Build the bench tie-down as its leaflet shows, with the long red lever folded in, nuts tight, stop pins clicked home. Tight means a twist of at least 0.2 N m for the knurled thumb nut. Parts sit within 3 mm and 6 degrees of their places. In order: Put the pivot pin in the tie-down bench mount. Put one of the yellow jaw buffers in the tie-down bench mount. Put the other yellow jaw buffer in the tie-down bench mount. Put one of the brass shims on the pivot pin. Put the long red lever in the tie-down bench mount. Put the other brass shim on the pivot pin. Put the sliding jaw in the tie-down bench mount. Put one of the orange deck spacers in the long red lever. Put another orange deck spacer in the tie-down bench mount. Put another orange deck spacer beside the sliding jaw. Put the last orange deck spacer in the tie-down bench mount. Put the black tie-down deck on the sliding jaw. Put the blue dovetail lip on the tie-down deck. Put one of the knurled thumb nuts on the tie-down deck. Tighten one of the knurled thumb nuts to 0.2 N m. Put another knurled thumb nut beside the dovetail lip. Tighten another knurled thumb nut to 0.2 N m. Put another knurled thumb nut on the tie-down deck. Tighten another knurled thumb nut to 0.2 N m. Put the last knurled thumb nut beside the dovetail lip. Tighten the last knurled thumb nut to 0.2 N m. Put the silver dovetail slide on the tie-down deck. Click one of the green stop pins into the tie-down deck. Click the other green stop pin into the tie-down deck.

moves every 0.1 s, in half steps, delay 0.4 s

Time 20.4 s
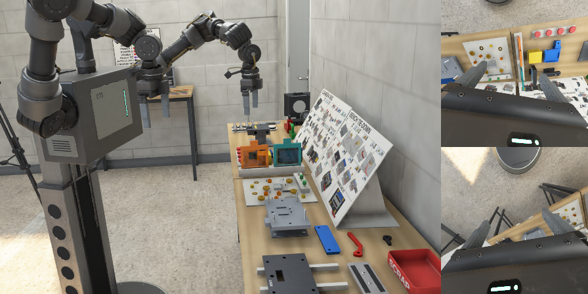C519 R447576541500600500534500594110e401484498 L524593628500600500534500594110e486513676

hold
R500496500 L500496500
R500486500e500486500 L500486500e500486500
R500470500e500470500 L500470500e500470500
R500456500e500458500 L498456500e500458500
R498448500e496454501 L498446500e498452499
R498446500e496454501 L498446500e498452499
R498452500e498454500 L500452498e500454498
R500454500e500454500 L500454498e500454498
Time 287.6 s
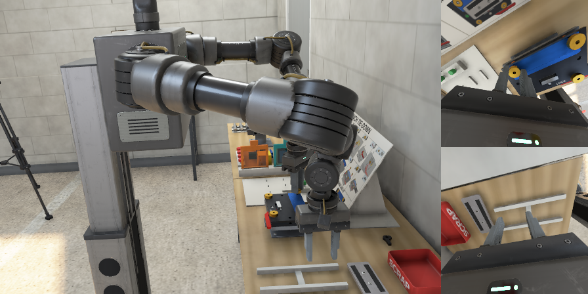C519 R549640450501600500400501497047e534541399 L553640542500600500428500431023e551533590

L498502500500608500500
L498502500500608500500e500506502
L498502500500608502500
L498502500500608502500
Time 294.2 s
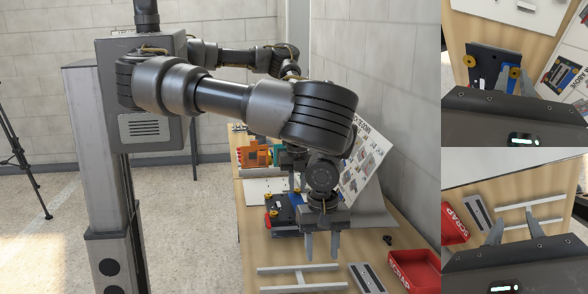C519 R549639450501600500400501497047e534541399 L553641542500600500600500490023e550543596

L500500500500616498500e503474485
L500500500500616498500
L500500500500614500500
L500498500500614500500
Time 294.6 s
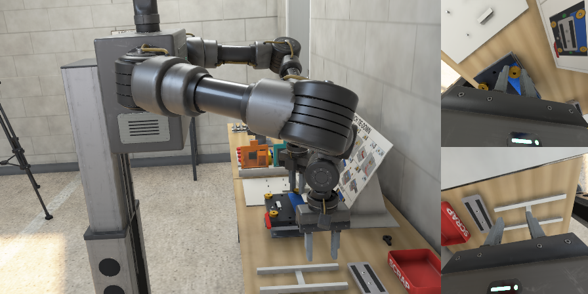C519 R549639450501600500400501497047e534541399 L553641542499600500563500422023e551539593

L500498500500614500500e501494496
L500498500500614500500
Re500500498 L500498500500614500500e499504504
L500500500500616500500
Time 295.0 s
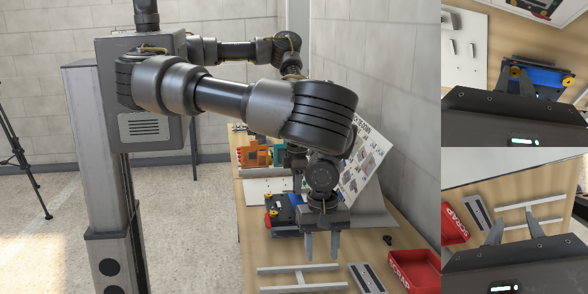C519 R549639450501600500400501497047e534541399 L553641542500600500489500401022e551534590

Re500498500 L500500500500614500500e499504506
L500500500500614500500
L500498500500616500500e501496498
Re500498500 L500500500500616500500e500500502
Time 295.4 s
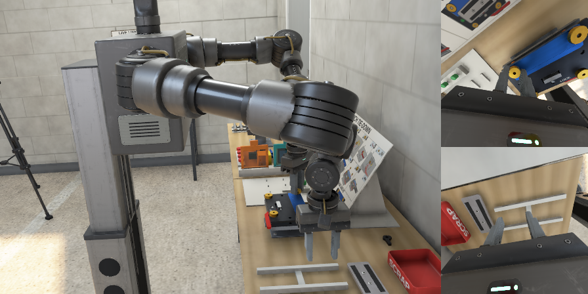C519 R550639450501600500400501497047e534541398 L553641542500600500421500438022e551533589

L500500500500614500500
Re500500500 L500500500500614500500e499502504
L500500500500614500500
L500500500500614500500
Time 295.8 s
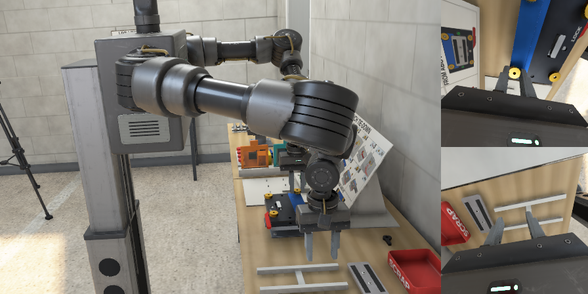C519 R550639450501600500400501497047e534541398 L553641542500600500401500513022e551532589

L498498500500600500500
L498498500500558500500
L498498500500520500500
hold
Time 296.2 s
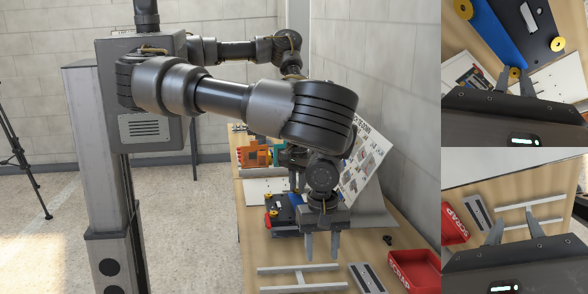C519 R550639450501600500400501497047e534541399 L553641542500600500439500580022e551532589

hold
hold
L500498500500500500510
L500498500500500500509
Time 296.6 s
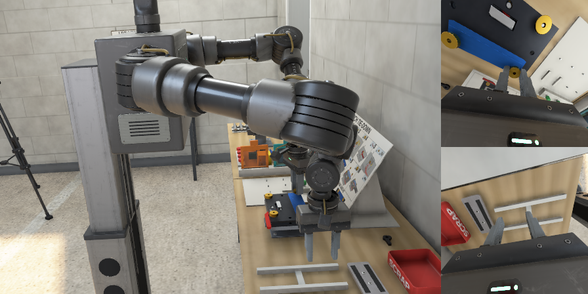C519 R550640450500600500400500497047e534541399 L553641542500600500471500596022e551530588

hold
L498500500
L498500500500498500500
L500500500500466500500
L500500500500422500500
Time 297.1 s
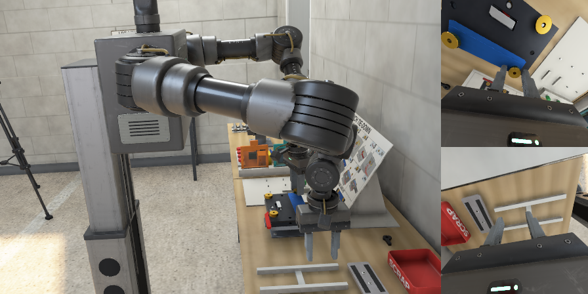C519 R550639450501600500400501497047e534541399 L553641542500600500471500596032e551530588

L500500500500394500500
L500500502500388500500
L500500502500388500500
L500500500500386500500
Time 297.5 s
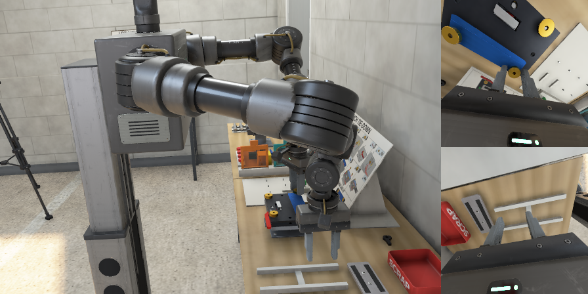C519 R550639450501600500400501497047e534541399 L553641542500600500457500590031e551530588

L500500500500386500500
L500500500500388500500
L498500500500388500500
L500500500500388500500
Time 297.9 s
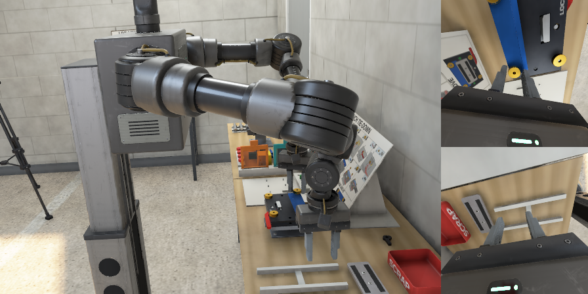C519 R550639450501600500400501497047e534541399 L553641542500600500406500535031e551535591

L500500500500386500500e497516507
L500500500500386500500
L500500500500388500500
L500500500500388500500
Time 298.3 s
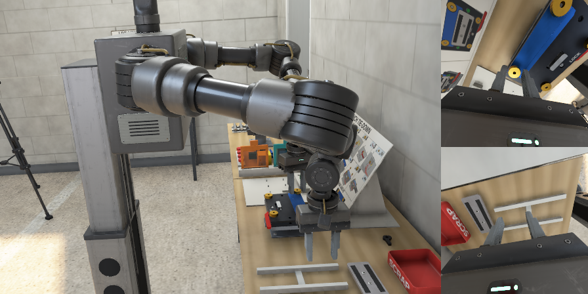C519 R550639450501600500400501497047e534541399 L552641542500600500409500458031e551541594

L500500500502386500500e497514505
L498502500502386500500e500500500
L500500500500386500500
L500500500500386500500e501494498
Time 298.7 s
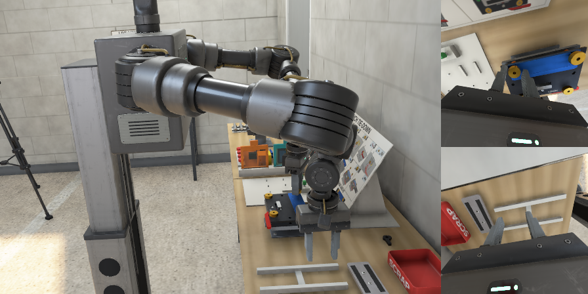C519 R550639450501600500400501497047e534541399 L553641542500600500465500406031e550545596

L500500500500388500500e501494498
L500498500500388500500
L498500500500388500500e500500500
L500500500500386500500e501496496
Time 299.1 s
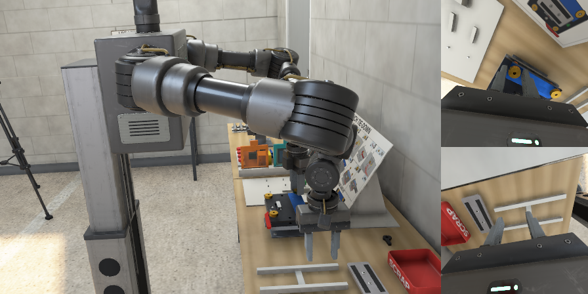C519 R549640449501600500400501497047e534541399 L553641542500600500542500409031e549547597

L500498500500386500500
L500500500500386500500e500500500
L500500500500388500500e501498496
L500500500500388500500e501496496
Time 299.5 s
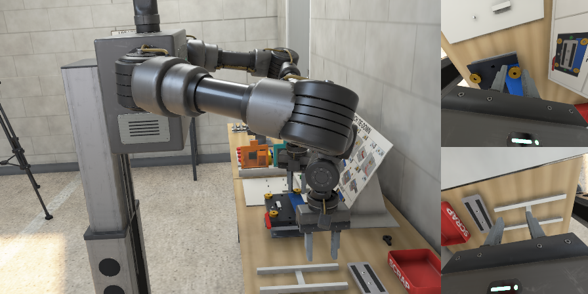C519 R550639450501600500400501497047e534541399 L553641542500600500594500465031e549547597

L498500500500386500500e500496502
L500500500500388500500
L500500500500422500500
L500500502500464500500
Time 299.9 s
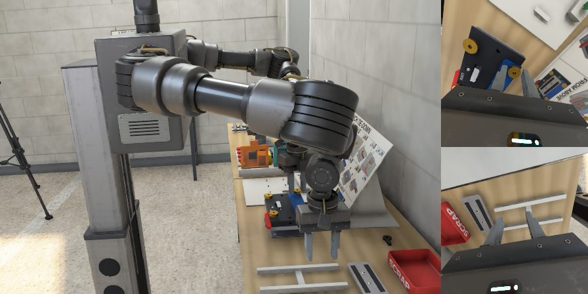C519 R550640450501600500400501497047e534541399 L553641542500600500591500541031e550546597

hold
L498500500
hold
L500500498500500500469
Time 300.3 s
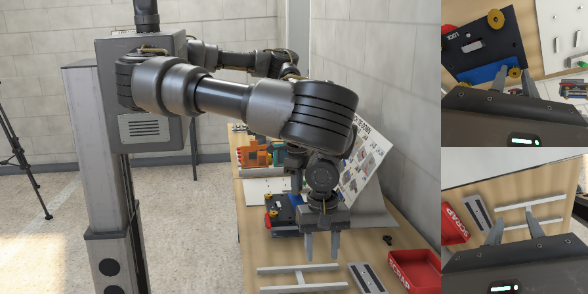C519 R549639450501600500400501497047e534541399 L553641542500600500549500587031e549547597

L500500500
hold
hold
hold
